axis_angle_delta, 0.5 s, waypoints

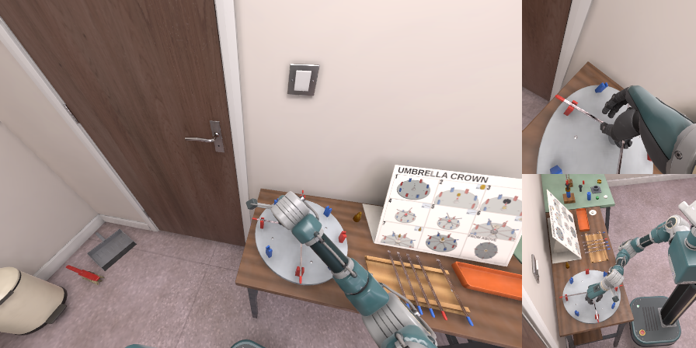R 500 82 92, 1 1 -100, 99 14 1, 15, tips 15 32 125, 24 62 125, 7 62 125, -10 40 65, -21 39 59. Base. Camera 132 27 638, 70 26 -67, 34 -94 0

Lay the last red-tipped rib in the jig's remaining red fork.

position: -0.1 -17.9 2.6; rotation: -0.01 0.02 -1.00 31.3; gripper: 1.5; thumb: 0.0 0.0 0.0; index: 0.0 0.0 0.0; middle: 0.0 0.0 0.0; ring: 0.0 0.0 0.0; little: 0.0 0.1 0.1
base: 0.0 0.0 0.0
